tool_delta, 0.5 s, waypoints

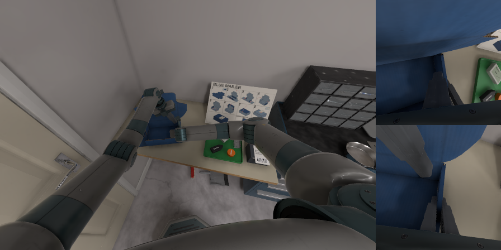R -51 759 571, -7 76 64, 99 0 11, 9. L -89 680 599, 36 92 13, 92 -37 9, 0. Base. Head -12 50. Camera 793, 0 77 64, 100 0 0

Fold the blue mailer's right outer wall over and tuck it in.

R493546494490500512496 L503344428501500500500 B500500500
